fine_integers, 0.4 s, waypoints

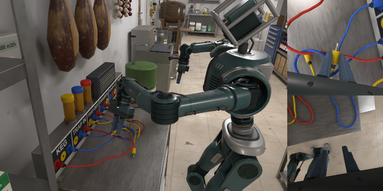R 290 -376 140, 14 1 -99, 0 -100 -1, 32. L 528 223 103, 16 32 -93, 89 -46 0, 16. Base. Camera 273 1003 647, 16 -90 -42, -98 -19 3
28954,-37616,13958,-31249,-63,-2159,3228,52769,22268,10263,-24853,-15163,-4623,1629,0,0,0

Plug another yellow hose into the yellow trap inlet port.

28935,-37627,13988,-31252,-62,-2165,3228,55376,24315,10546,-28156,-9552,-5251,41,14,-1,-1
